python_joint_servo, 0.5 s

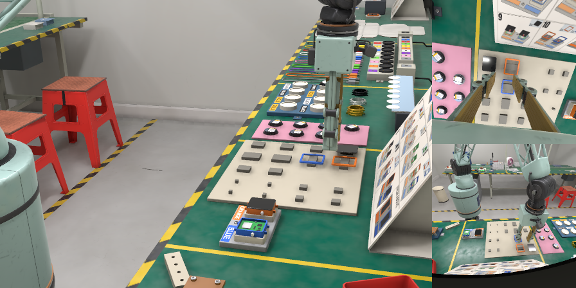R joints 53 45 99 -1 37 38, 512 -633 871, -2 1 -100, -100 0 2, 54. Torso joints 113. Camera -788 -753 1371, 89 28 -37, 28 -96 -4
arm.servo_j([0.916, 0.790, 1.732, -0.014, 0.642, 0.667])
arm.gripper.move(0.054)
torso.move(0.113)

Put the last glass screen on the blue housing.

arm.servo_j([0.884, 0.850, 1.632, 0.001, 0.662, 0.686])
